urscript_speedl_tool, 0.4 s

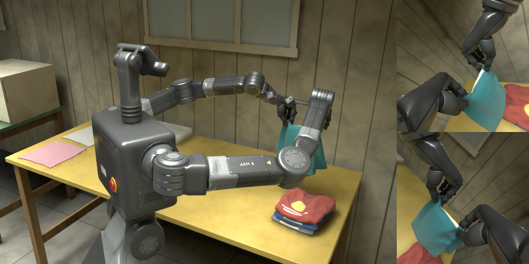R 422 552 1300, 7 97 22, 30 -23 93, 0, tips 18 38 124, 22 54 127, 7 52 127, -13 47 121, -28 49 109. L 347 552 1374, 22 97 5, -95 22 -23, 1, tips 14 -37 124, 21 -53 126, 3 -54 127, -13 -49 123, -27 -49 109. Base. Camera 905, -1 39 92, 100 2 0

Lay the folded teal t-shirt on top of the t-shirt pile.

speedl(in_tool([-0.003, -0.002, 0.000, 0.00, 0.00, 0.00]), a=5) # right
rq_move(255) # right
set_thumb([0.000, 0.000, 0.000]) # right
set_index([0.000, 0.000, 0.000]) # right
set_middle([0.000, 0.000, 0.000]) # right
set_ring([0.000, 0.000, 0.000]) # right
set_little([0.000, 0.000, 0.000]) # right
speedl(in_tool([0.003, -0.002, 0.001, 0.00, 0.00, 0.00]), a=5) # left
rq_move(255) # left
set_thumb([0.000, 0.000, 0.000]) # left
set_index([0.000, 0.000, 0.000]) # left
set_middle([0.000, 0.000, 0.000]) # left
set_ring([0.000, 0.000, 0.000]) # left
set_little([0.000, 0.000, 0.000]) # left
set_base([0.109, -0.240, 0.227])
